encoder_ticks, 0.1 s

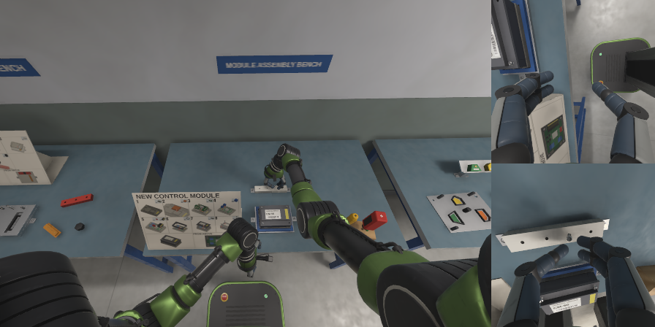R joints -3 30 47 30 -83 89, 601 -165 63, -11 -18 -98, 1 -98 18, 12, tips 0 -15 145, 12 14 147, -12 14 146. L joints -47 -13 108 26 -110 37, 262 -43 107, 18 -26 -95, -96 17 -23, 58, tips 0 38 145, 12 -37 147, -12 -37 146. Torso joints 823. Base. Camera 108 -2 968, 57 -1 -82, -2 -100 0
2017,2387,2587,2392,1106,3064,12,0,-15,145,12,14,147,-12,14,146,1518,1905,3278,2340,796,2464,58,0,38,145,12,-37,147,-12,-37,146,823,0,0,2048

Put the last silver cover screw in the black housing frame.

2018,2406,2520,2396,1150,3037,13,0,-16,145,12,14,147,-12,14,146,1518,1905,3278,2340,795,2464,58,0,38,145,12,-38,147,-12,-38,146,823,0,0,2048
